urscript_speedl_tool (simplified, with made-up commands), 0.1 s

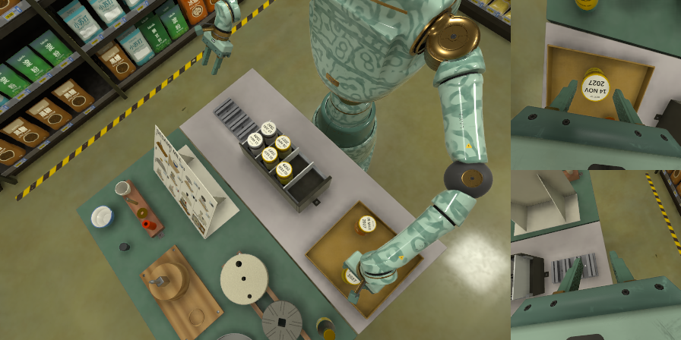R -301 957 741, -49 77 -42, -65 0 76, 50. L 168 1054 3, -12 99 -9, -65 -1 76, 66. Base. Camera 1173, -13 94 32, 99 13 0

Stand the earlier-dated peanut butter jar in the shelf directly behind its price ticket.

right: speedl(in_tool([0.000, 0.000, 0.000, 0.00, 0.00, 0.00]), a=5)
right: rq_move(140)
left: speedl(in_tool([-0.010, 0.000, 0.074, 0.00, 0.00, 0.00]), a=5)
left: rq_move(102)
set_base([0.000, 0.000, 0.00])
